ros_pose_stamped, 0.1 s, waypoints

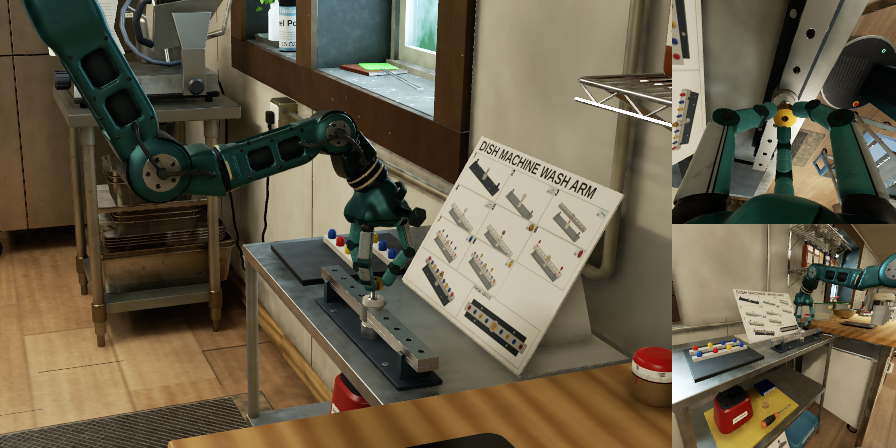R 545 -91 104, 0 0 -100, -92 39 0, 22, tips 0 -18 152, 17 10 152, -17 10 152. Base. Camera -250 -1240 621, 51 81 -29, 85 -53 1
pose: {position: {x: 0.5448, y: -0.0911, z: 0.1043}, orientation: {x: -0.552, y: 0.834, z: -0.002, w: 0.001}}
gripper: {position: 0.0216}
thumb: {thumb_x: 0.0000, thumb_y: -0.0184, thumb_z: 0.1520}
index: {index_x: 0.0170, index_y: 0.0098, index_z: 0.1520}
middle: {middle_x: -0.0167, middle_y: 0.0096, middle_z: 0.1523}
base: {forward: 0.0000, left: 0.0000, turn_left: 0.000}

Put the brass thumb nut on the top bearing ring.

pose: {position: {x: 0.5431, y: -0.0900, z: 0.1000}, orientation: {x: -0.552, y: 0.834, z: -0.002, w: 0.001}}
gripper: {position: 0.0069}
thumb: {thumb_x: 0.0000, thumb_y: -0.0096, thumb_z: 0.1487}
index: {index_x: 0.0062, index_y: 0.0030, index_z: 0.1462}
middle: {middle_x: -0.0056, middle_y: 0.0041, middle_z: 0.1473}
base: {forward: 0.0002, left: 0.0000, turn_left: 0.000}
